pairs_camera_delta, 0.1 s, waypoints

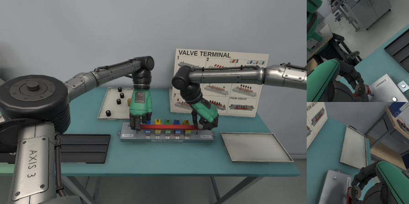R 184 86 568, -5 74 67, 94 26 -21, 19, tips 9 30 123, 25 63 125, 6 65 125, -10 41 58, -21 40 52. L -63 81 560, -4 74 67, 3 -67 74, 19, tips 19 -29 124, 23 -65 125, 5 -62 124, -10 -41 57, -22 -41 52. Base. Camera 535, 4 -73 -68

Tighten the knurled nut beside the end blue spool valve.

R: position x=+0 y=-1 z=+0 rotation rx=-0.1 ry=-0.2 rz=-0.2 grip=+4 thumb thumb_x=-2 thumb_y=-2 thumb_z=+0 index index_x=+0 index_y=+2 index_z=+0 middle middle_x=+0 middle_y=+3 middle_z=+0 ring ring_x=+0 ring_y=+0 ring_z=+0 little little_x=+1 little_y=+0 little_z=+1 | L: position x=-1 y=+0 z=-1 rotation rx=+0.0 ry=-0.2 rz=-0.3 grip=+4 thumb thumb_x=+1 thumb_y=+2 thumb_z=+0 index index_x=+0 index_y=-3 index_z=+0 middle middle_x=+0 middle_y=-3 middle_z=+0 ring ring_x=+0 ring_y=+1 ring_z=+2 little little_x=+1 little_y=+0 little_z=+1 | base forward=+0 left=+0 turn_left=+0.0
